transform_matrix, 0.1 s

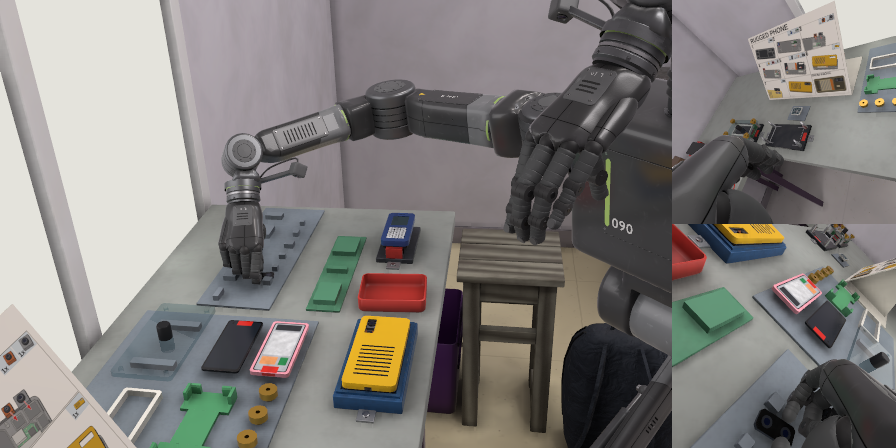R 464 -508 5, 0 0 -100, 54 84 0, 6, tips 18 31 106, 18 61 108, 6 43 72, -10 41 63, -21 39 57. L 397 95 343, 0 0 -100, -100 0 0, 96, tips 15 12 123, 21 -106 124, 4 -106 125, -13 -107 122, -28 -104 102. Base. Camera 915 527 660, -46 -77 -45, -84 54 -7
right matrix: -0.842 0.539 -0.003 0.464 0.539 0.842 -0.004 -0.508 0.001 -0.005 -1.000 0.005; gripper: 0.006; thumb: 0.018 0.031 0.106; index: 0.018 0.061 0.108; middle: 0.006 0.043 0.072; ring: -0.010 0.041 0.063; little: -0.021 0.039 0.057
left matrix: 0.000 -1.000 -0.002 0.397 -1.000 0.000 0.001 0.095 -0.001 0.002 -1.000 0.343; gripper: 0.096; thumb: 0.015 0.012 0.123; index: 0.021 -0.106 0.124; middle: 0.004 -0.106 0.125; ring: -0.013 -0.107 0.122; little: -0.028 -0.104 0.102
base: 0.000 0.000 0.000

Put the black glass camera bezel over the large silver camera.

right matrix: -0.842 0.539 -0.003 0.465 0.539 0.842 -0.004 -0.508 0.000 -0.004 -1.000 0.019; gripper: 0.000; thumb: 0.018 0.036 0.103; index: 0.019 0.055 0.105; middle: 0.006 0.043 0.069; ring: -0.010 0.041 0.060; little: -0.020 0.040 0.055
